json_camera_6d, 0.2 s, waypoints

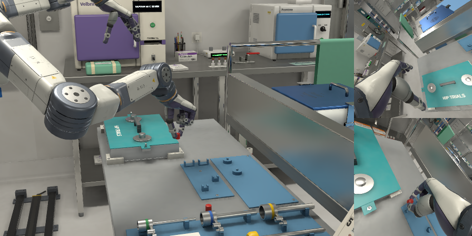R 3 46 1314, 1 96 29, 69 -21 69, 3, tips 15 33 124, 17 57 125, 6 45 63, -10 43 56, -22 42 51. L -190 -272 1483, 1 96 29, -88 14 -45, 96, tips 15 12 123, 21 -106 124, 4 -106 125, -13 -107 122, -28 -104 102. Base. Camera 526, -1 -96 -29
{"right": {"position": [0.003, 0.046, 1.314], "rotation": [-0.726, -0.192, 0.660, 0.687, -0.214, 0.694], "gripper": 0.003, "thumb": [0.015, 0.033, 0.124], "index": [0.017, 0.057, 0.125], "middle": [0.006, 0.045, 0.063], "ring": [-0.010, 0.043, 0.056], "little": [-0.022, 0.042, 0.051]}, "left": {"position": [-0.190, -0.272, 1.483], "rotation": [0.472, 0.252, -0.845, -0.882, 0.141, -0.450], "gripper": 0.096, "thumb": [0.015, 0.012, 0.123], "index": [0.021, -0.106, 0.124], "middle": [0.004, -0.106, 0.125], "ring": [-0.013, -0.107, 0.122], "little": [-0.028, -0.104, 0.102]}, "base": [0.000, 0.000, 0.000]}

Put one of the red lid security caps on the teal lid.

{"right": {"position": [-0.021, 0.031, 1.365], "rotation": [-0.778, -0.176, 0.603, 0.628, -0.230, 0.743], "gripper": 0.000, "thumb": [0.017, 0.049, 0.118], "index": [0.019, 0.042, 0.119], "middle": [0.006, 0.044, 0.063], "ring": [-0.010, 0.043, 0.056], "little": [-0.021, 0.041, 0.051]}, "left": {"position": [-0.190, -0.272, 1.483], "rotation": [0.472, 0.251, -0.845, -0.882, 0.142, -0.450], "gripper": 0.096, "thumb": [0.015, 0.012, 0.123], "index": [0.021, -0.106, 0.124], "middle": [0.004, -0.106, 0.125], "ring": [-0.013, -0.107, 0.122], "little": [-0.028, -0.104, 0.102]}, "base": [0.000, 0.000, 0.000]}
